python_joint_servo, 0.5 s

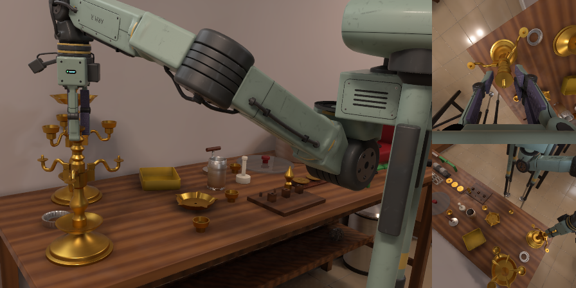R joints -71 118 82 77 64 103 -51, 709 252 277, 0 0 -100, 64 -77 0, 42. Torso joints 597. Base. Camera 42 813 467, 49 -84 -24, -85 -52 6
arm.servo_j([-1.238, 2.055, 1.433, 1.346, 1.116, 1.795, -0.891])
arm.gripper.move(0.042)
torso.move(0.597)
base.move(0.000, 0.000, 0.000)

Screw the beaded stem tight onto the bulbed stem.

arm.servo_j([-1.242, 2.064, 1.442, 1.350, 1.107, 1.785, -1.990])
